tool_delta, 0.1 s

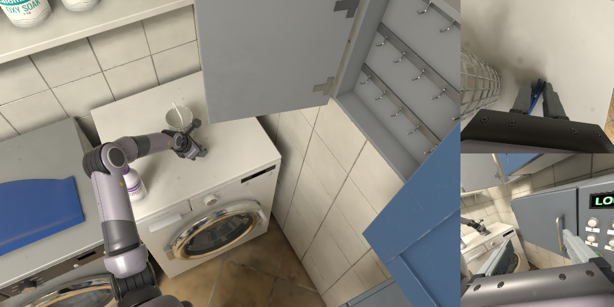R 220 872 -234, 34 7 94, 94 5 -34, 94. L -135 1116 716, 38 86 35, 61 5 -79, 25. Camera 1136, -2 85 53, 100 2 0

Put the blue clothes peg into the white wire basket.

L495499497498499505500
